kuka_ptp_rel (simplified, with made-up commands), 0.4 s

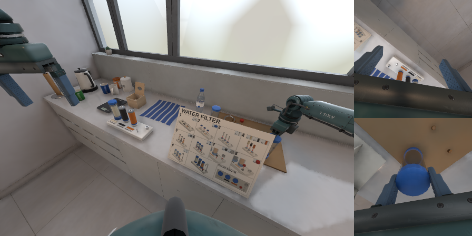R joints 84 60 -96 64 -87 79 -27, 513 -493 150, -1 0 -100, 50 -86 0, 56. L joints 143 61 -114 104 -61 107 -138, 380 316 453, 0 0 -100, 0 100 0, 110. Torso joints 461. Base. Camera 116 -1 602, 79 -1 -62, -1 -100 0

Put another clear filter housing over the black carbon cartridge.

R: PTP_REL {A1 9.54, A2 1.19, A3 -1.09, A4 2.08, A5 0.87, A6 8.44, A7 0.77}
R: GRIP(45.6)
L: PTP_REL {A1 0.00, A2 -0.09, A3 0.01, A4 -0.09, A5 0.03, A6 0.02, A7 -0.01}
